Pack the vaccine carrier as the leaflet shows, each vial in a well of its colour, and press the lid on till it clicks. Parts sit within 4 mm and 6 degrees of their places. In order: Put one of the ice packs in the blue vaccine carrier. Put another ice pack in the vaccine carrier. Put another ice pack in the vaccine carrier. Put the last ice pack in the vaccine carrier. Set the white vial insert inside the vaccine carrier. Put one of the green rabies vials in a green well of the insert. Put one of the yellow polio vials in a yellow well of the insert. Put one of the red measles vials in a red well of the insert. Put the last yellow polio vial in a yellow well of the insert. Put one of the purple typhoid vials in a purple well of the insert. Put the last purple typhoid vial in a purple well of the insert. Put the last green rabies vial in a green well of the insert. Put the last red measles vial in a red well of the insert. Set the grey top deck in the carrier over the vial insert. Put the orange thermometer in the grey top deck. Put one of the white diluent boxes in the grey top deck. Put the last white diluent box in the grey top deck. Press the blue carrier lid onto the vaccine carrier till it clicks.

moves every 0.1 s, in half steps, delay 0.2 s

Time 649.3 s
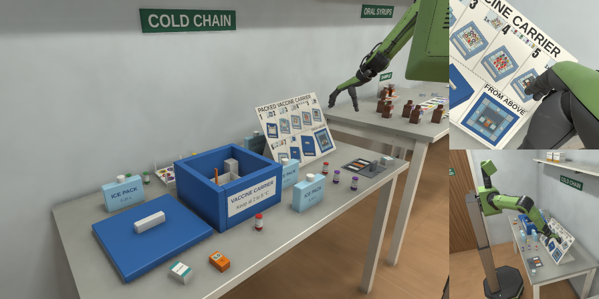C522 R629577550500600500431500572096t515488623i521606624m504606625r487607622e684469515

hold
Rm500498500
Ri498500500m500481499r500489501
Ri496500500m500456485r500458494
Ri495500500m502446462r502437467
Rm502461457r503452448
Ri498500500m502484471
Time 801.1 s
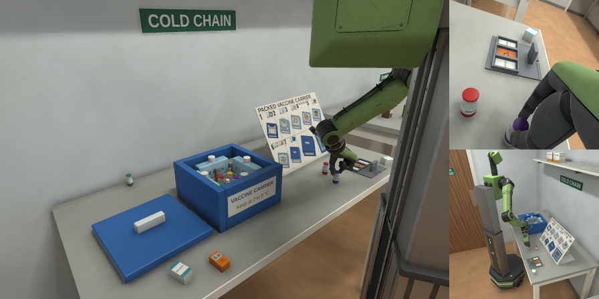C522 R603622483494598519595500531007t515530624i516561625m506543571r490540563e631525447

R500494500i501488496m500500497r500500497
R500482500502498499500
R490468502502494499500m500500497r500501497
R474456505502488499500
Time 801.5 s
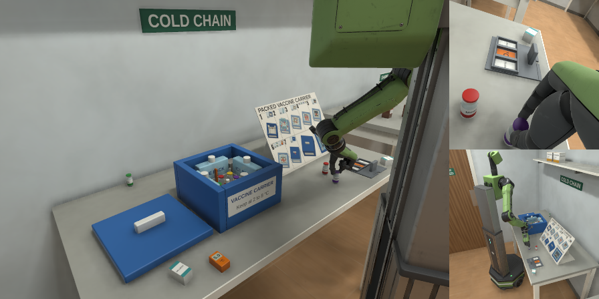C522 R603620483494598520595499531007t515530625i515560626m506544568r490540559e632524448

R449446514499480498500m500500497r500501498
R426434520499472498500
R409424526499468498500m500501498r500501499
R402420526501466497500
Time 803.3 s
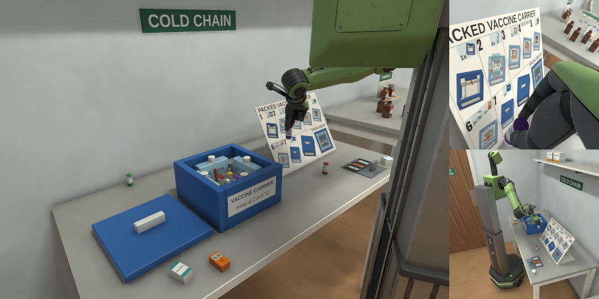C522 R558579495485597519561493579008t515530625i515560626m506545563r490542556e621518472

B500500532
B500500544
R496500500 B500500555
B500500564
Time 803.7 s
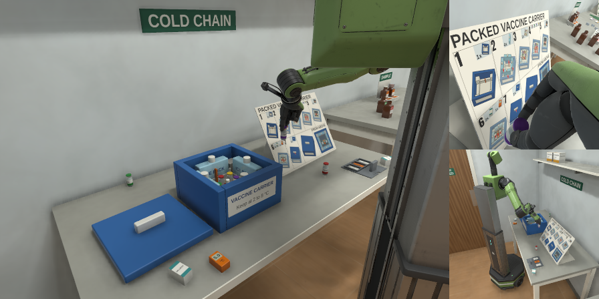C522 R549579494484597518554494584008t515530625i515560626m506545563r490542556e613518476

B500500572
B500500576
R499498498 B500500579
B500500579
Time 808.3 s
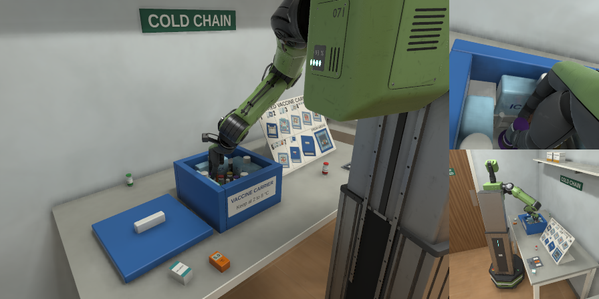C522 R486609463480598495477500597008t515530625i516560626m506545563r490543555e550530486

R500506500499496498500
R500512500499506498500
R500518500500520500500
R502520499500528500500
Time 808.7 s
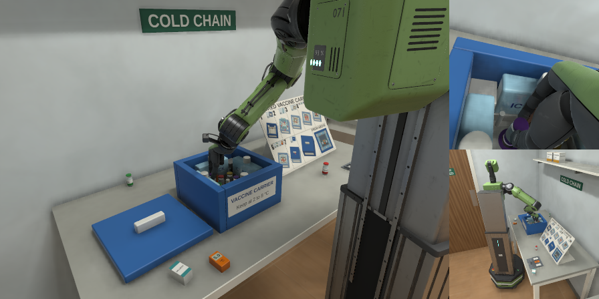C522 R486610463481598494476501597008t515530625i516560626m506545563r490543555e551531485

R501520497500530500500
R499514498500522500500
hold
hold
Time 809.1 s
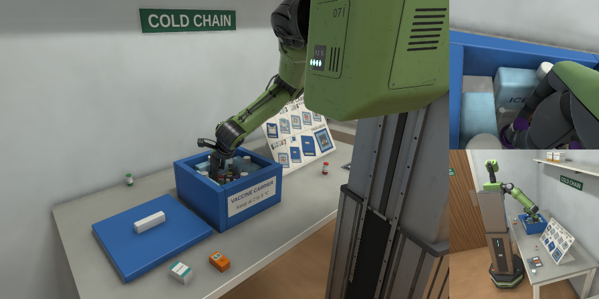C522 R486614463480598498495501600008t515530625i516560626m506545563r490543555e553541478

hold
R502500499t501506498i501495498
R502502499t501500500i500499500
Rt500498500i500501500
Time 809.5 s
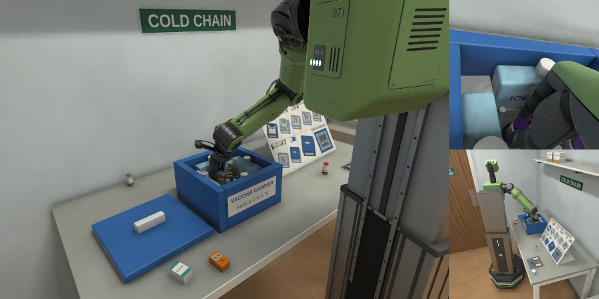C522 R486614463480598498497501600008t516530624i516561626m506545563r490543555e553542478

Rt500497500i500502500
Rt500496500i500503500
R500498500t499495500i499507500m500500502r500499503
R499486498503500501500t499498500i499505500m500499505r500499505
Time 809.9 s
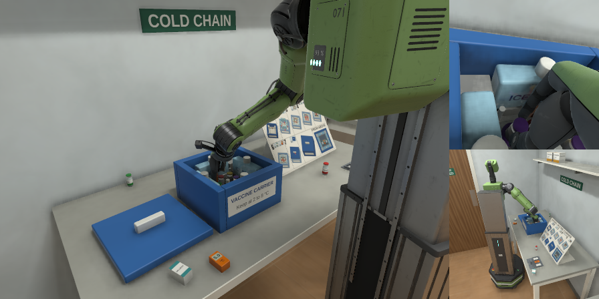C522 R487614463480598498497501600013t516526625i516563626m506545563r490543555e554542478

R501470497504496500500m500500506r500499506
R509456491508486494500t500498500i500504500r500499505
R514448487512476484500m500501504r500499505
R500436485520464476500m500500502r500499504
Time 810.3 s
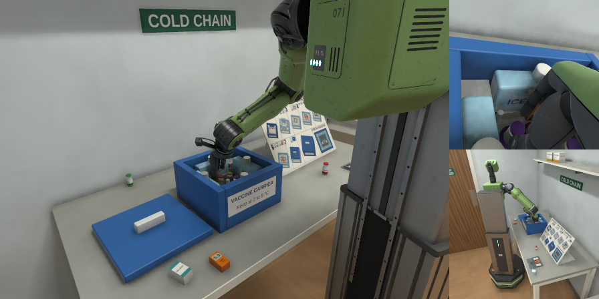C522 R487610463480598500495499600017t515524625i515569626m506544569r490542561e553540479

R476428486524456476500m500500502
R447432484520458482500m500500502
R425444483516462491500
R402458483510468498500m500500502
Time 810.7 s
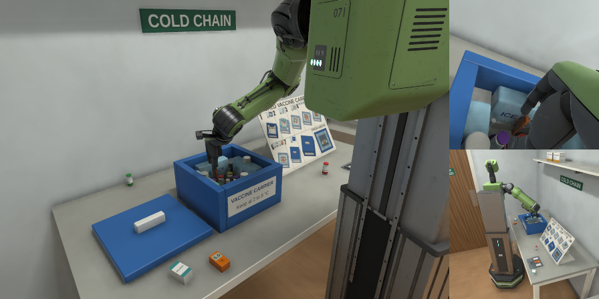C522 R484595460495599512464487593021t515522625i515572626m506544572r490541566e545536483

R387472483505472502500
R380496492499478503500m500499501
R380516506498484501500
R382538525498490496500
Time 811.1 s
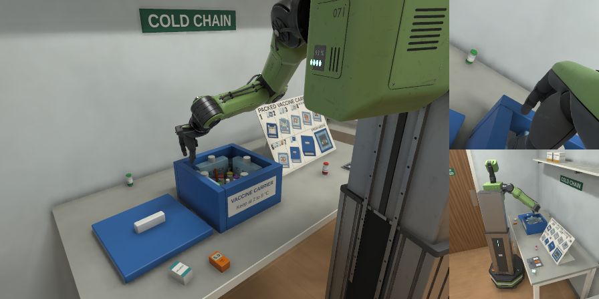C522 R461590457493599515446484583021t515522625i515572626m506544574r490541566e534542478

R385550536498494495500
R388554548498498495500
R390550554498498495500
R394546561499492494500
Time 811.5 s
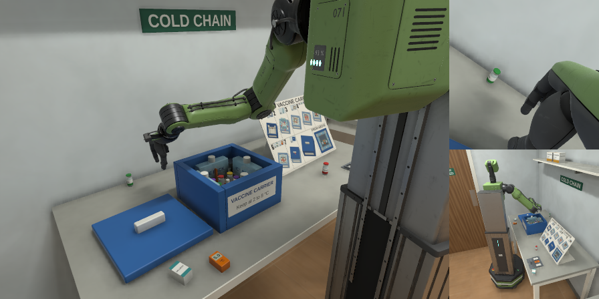C522 R437599463497599513442487580021t515522625i515572626m507543574r490541566e522552467

R396542566503484492500
R404536569509470487500
R414530567516456482500
R434522558522446481500
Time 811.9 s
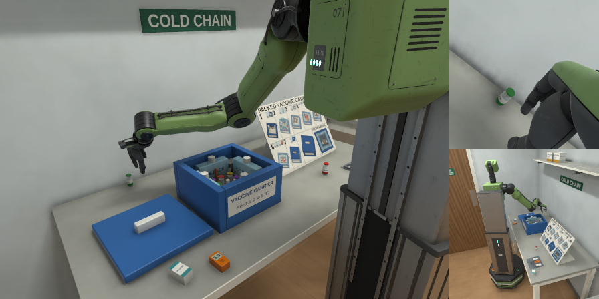C522 R416607476503599515432491572021t515522625i516572626m507543574r490541566e505553457

R451516546526442480500
R468512536530442480500
R477508528529448481500
R487506519524460485500
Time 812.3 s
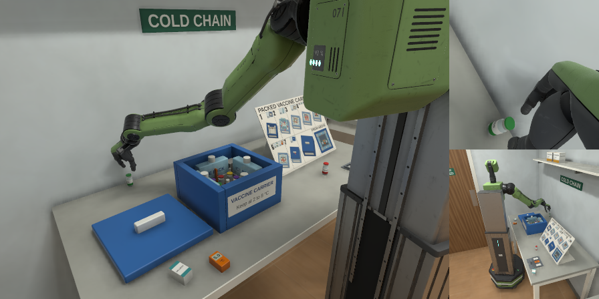C522 R405611486508595531410493544021t515522625i515572626m507543574r490541566e496549452

R490502511516474491500
R496502506509486496500
hold
hold
